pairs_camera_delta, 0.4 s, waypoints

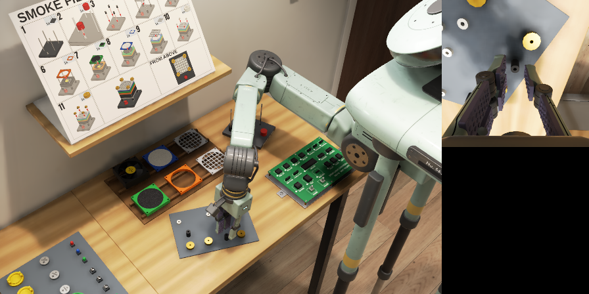R 19 218 1351, -10 75 65, 69 53 -50, 23. Base. Camera 1164, 1 -70 -71

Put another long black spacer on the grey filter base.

position x=-3 y=+15 z=+11 rotation rx=+3.2 ry=+2.3 rz=-2.3 | base forward=+0 left=+0 turn_left=+0.0
